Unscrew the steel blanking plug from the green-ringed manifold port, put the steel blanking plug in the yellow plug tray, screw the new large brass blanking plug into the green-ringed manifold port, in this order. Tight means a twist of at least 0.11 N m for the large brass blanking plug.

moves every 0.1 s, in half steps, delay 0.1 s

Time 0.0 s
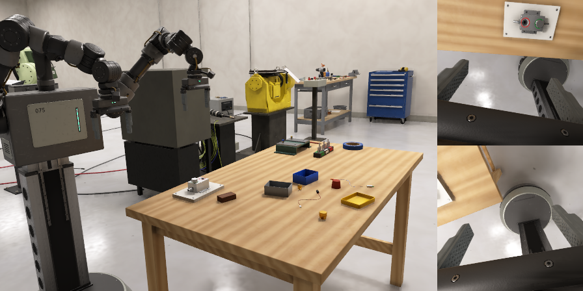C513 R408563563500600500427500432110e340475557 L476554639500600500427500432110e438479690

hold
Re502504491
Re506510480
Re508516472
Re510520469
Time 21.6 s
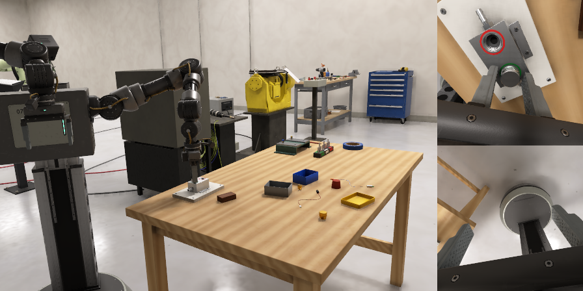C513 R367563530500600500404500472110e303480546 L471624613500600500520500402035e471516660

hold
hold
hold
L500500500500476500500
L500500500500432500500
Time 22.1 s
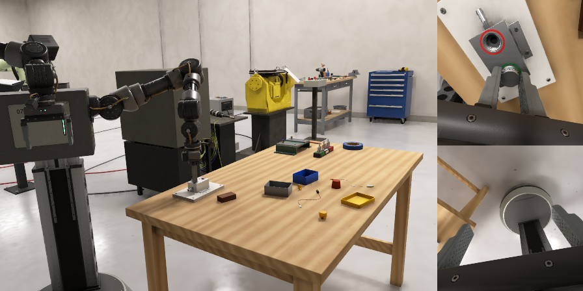C513 R367563530500600500404500472110e303480546 L471624613500600500520500402025e471516660

L500500500500400500500
L500500500500390500500
L500500500500390500500
L500500500500390500500
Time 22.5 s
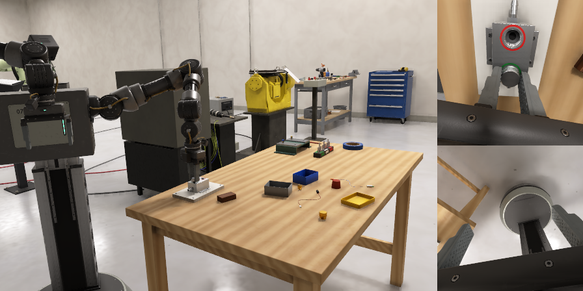C513 R367563530500600500404500472110e303480546 L471624613500600500575500434025e471517661

L500500500500388500500
L500500500500388500500
L500500500500388500500
L500500500500390500500
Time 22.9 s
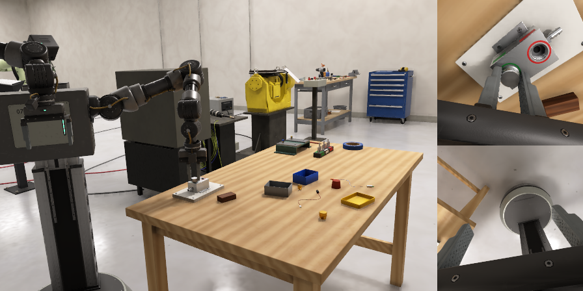C513 R367563530500600500404500472110e303480546 L471624613500600500600500500025e471517661

L500500500500390500500
L500500500500388500500
L500500500500386500500
L500500500500388500500
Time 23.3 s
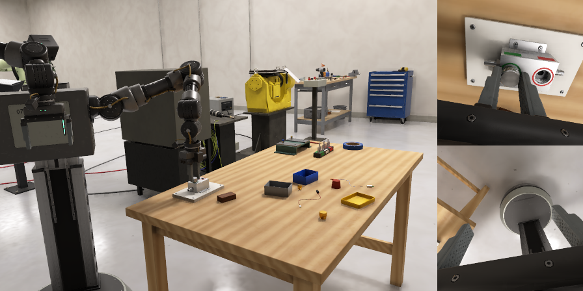C513 R367563530500600500404500472110e303480546 L471624613500600500568500574025e471518662

L500500500500390500500
L500500500500390500500
L500500500500388500500
L500500500500388500500
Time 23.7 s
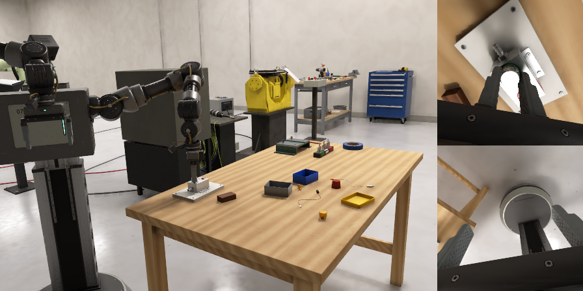C513 R367563530500600500404500472110e303480546 L471624613500600500481500598025e471519662

L500500500500390500500
L500500500500388500500
L500500500500388500500
L500500500500388500500
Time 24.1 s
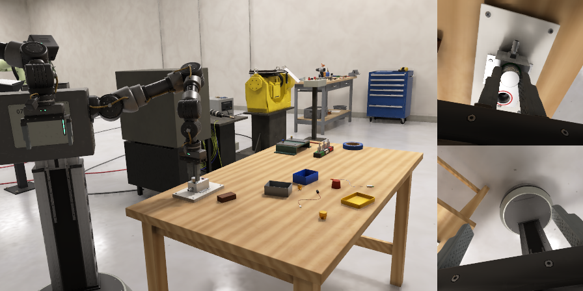C513 R367563530500600500404500472110e303480546 L471624613500600500415500552025e472520663

L500500500500388500500
L500500500500388500500
L500500500500388500500
L500500500500390500500
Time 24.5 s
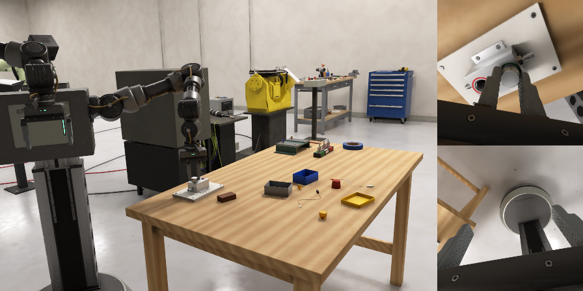C513 R367563530500600500404500472110e303480546 L471624613500600500404500471025e472521663

L500500500500414500500
L500500500499458498500
hold
L500500500500498500500
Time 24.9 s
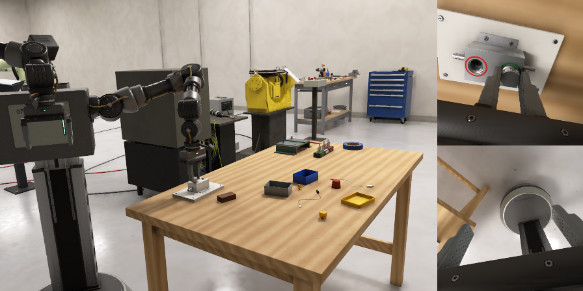C513 R367563530500600500404500472110e303480546 L471624613500600500436500423025e472521664

L500500500500500500500
hold
L500500500500500500510
hold
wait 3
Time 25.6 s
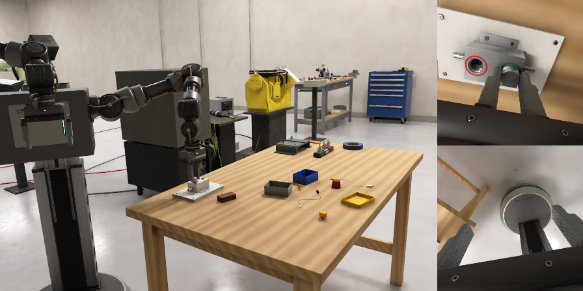C513 R367563530500600500404500472110e303480546 L471624613500600500437500422025e472521664

hold
hold
hold
L498498501500526500500
L498498501500570500500
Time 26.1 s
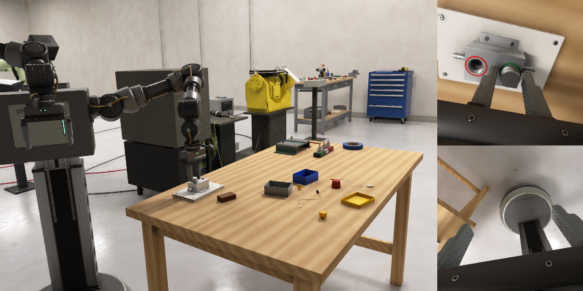C513 R367563530500600500404500472110e303480546 L471624613500600500437500422035e472521664

L500500500500600500500
L499500498500610500500
L499500498500612500500
L500500500500612500500
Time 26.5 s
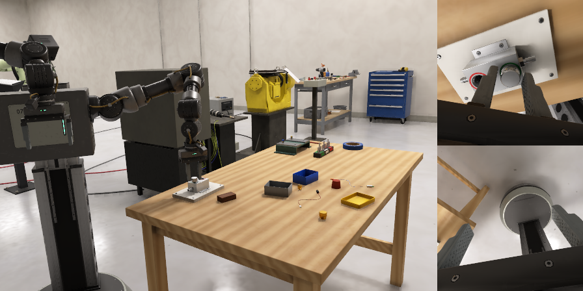C513 R367563530500600500404500472110e303480546 L471624613500600500406500465035e471520663

L500498500499612498500
L500498500499614498500
L498500501500612500500
L500500500502612499500
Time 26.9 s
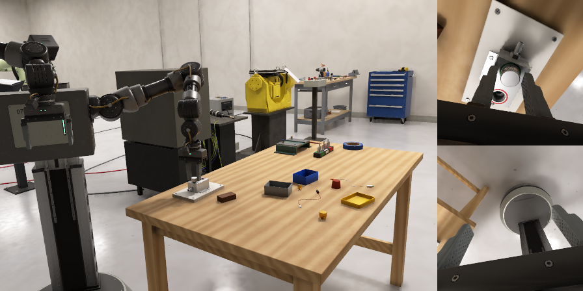C513 R367563530500600500404500472110e303480546 L471624613500600500417500555035e471519663

L500500500502610499500
L500500500500612500500
L500500500500612500500
L498498501500610500500
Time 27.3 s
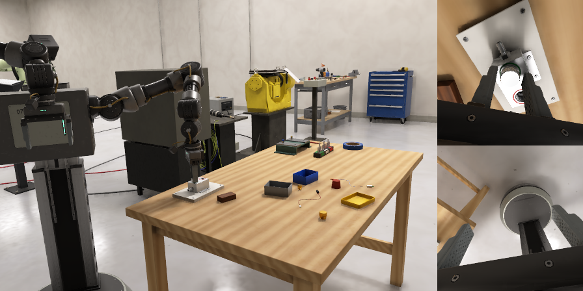C513 R367563530500600500404500472110e303480546 L471624613500600500485500599035e471519662

L497498500500612500500
L500500500500612500500
L500500500499612498500
L500500500499612498500
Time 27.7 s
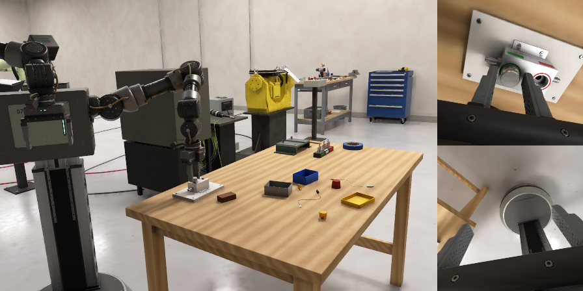C513 R367563530500600500404500472110e303480546 L471624613500600500554500584035e471518662

L500498500500612500500
L500498500500612500500
L500500500500610500500
L499500498500610500500
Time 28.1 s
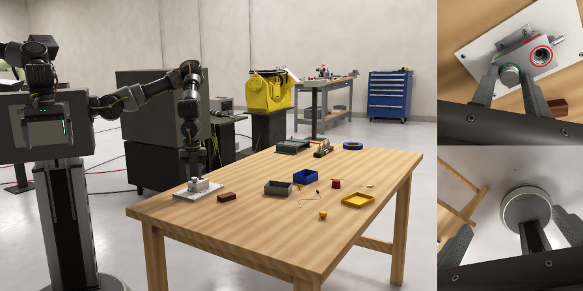C513 R367563530500600500404500472110e303480546 L471624613500600500600500506035e471517662

L499500498500612500500
L498500501500612500500
L500500500500610500500
L500500500500612500500
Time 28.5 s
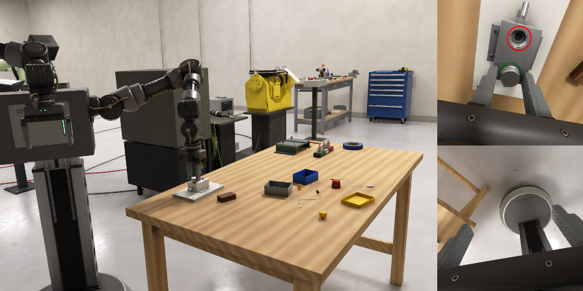C513 R367563530500600500404500472110e303480546 L471624613500600500572500431035e471516661

L500500500500588500500
L498498501500542500500
hold
hold
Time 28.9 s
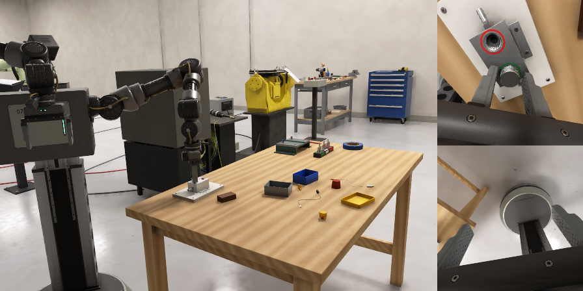C513 R367563530500600500404500472110e303480546 L471624613500600500520500402035e471516661

L500500500500500500465
hold
hold
hold
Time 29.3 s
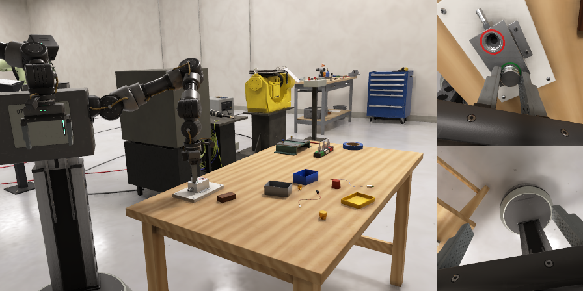C513 R367563530500600500404500472110e303480546 L471624613500600500520500402025e471515661

L500500500500476500500
L500500500500432500500
L500500500500398500500
L500500500500388500500
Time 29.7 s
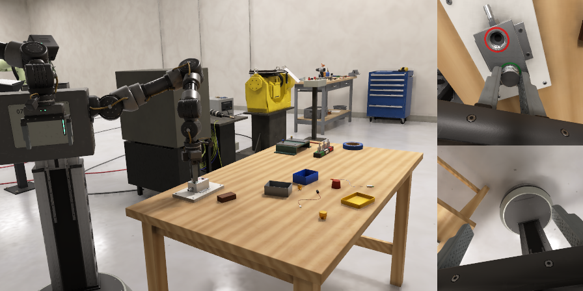C513 R367563530500600500404500472110e303480546 L471624613500600500532500405025e471516661

L500500500500388500500
L500500500500388500500
L500500500500388500500
L500500500500388500500
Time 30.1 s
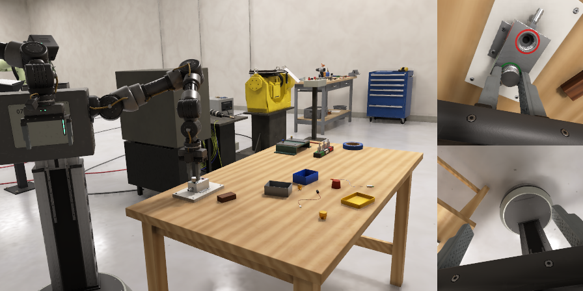C513 R367563530500600500404500472110e303480546 L471624613500600500595500469025e471517661

L500500500500388500500
L500500500500388500500
L500500500498388501500
L500500500498388501500
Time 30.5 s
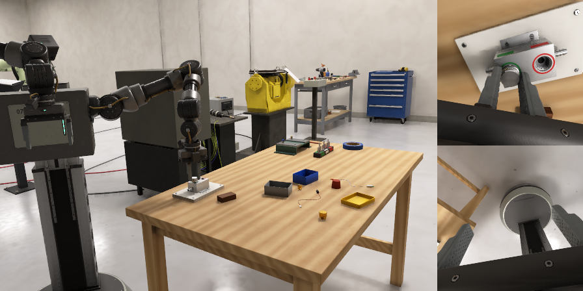C513 R367563530500600500404500472110e303480546 L471623613500600500587500549025e471518662

L500500500500388500500
L500500500498388501500
L500500500498388501500
L500500500500388500500
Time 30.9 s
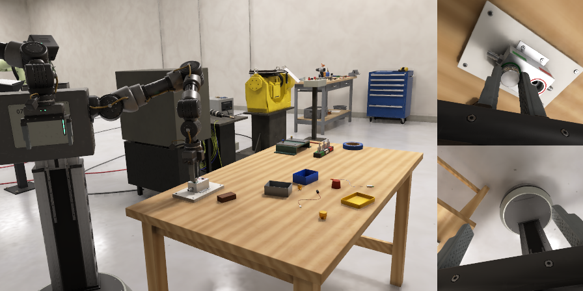C513 R367563530500600500404500472110e303480546 L471623613500600500522500597025e471518662

L500500500500388500500
L500500500498390501500
L500500500498390501500
L500500500500390500500
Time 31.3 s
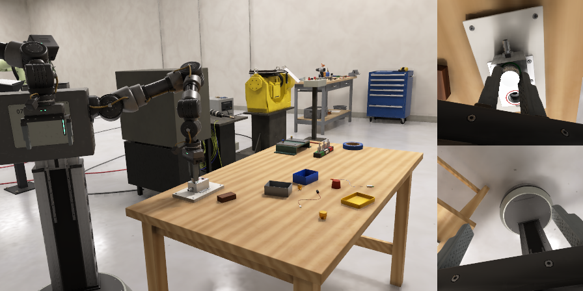C513 R367563530500600500404500472110e303480546 L471623613500600500443500582025e471519663

L500500500500388500500
L500500500500388500500
L500500500500388500500
L500500500500388500500
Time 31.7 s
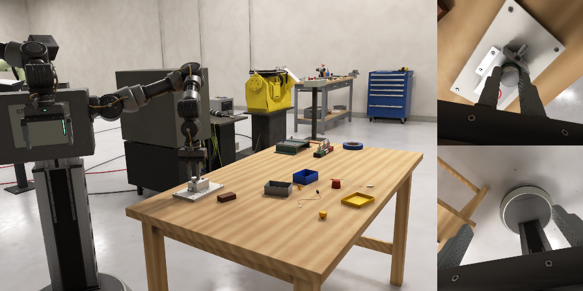C513 R367563530500600500404500472110e303480546 L471623613500600500401500513025e471520663

L500500500500390500500
L500500500500390500500
L500500500500414500500
L500500500500456500500
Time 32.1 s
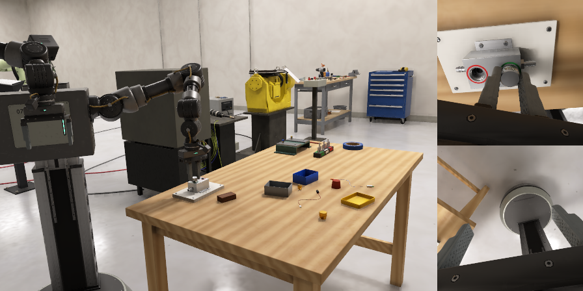C513 R367563530500600500404500472110e303480546 L471623613500600500417500444025e472521664

hold
hold
L500500500500500500510
hold
hold
